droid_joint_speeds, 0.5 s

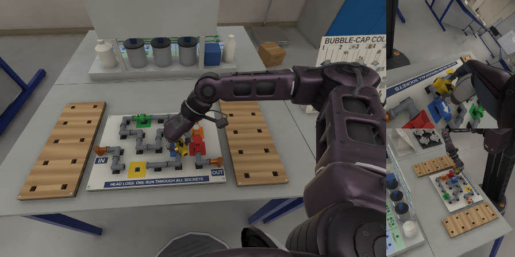R joints 85 51 -97 115 107 -52 -45, 395 -71 114, 2 0 -100, -17 98 0, 19, tips 13 16 104, 13 59 105, 6 37 58, -8 34 52, -18 34 46. Torso joints 644. Base. Head -18 53. Camera 122 -26 559, 58 -19 -79, -31 -95 0

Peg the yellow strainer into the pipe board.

[-0.02, -0.55, 0.06, -0.43, 0.27, -0.32, -0.59, 0.94, 0.000, 0.000, 0.000, 0.000, 0.000, 0.000, 0.000, 0.000, 0.000, 0.000, 0.000, 0.000, 0.000, 0.000, 0.000, 0.000, 0.000, 0.000, 0.000, 0.00, 0.00]
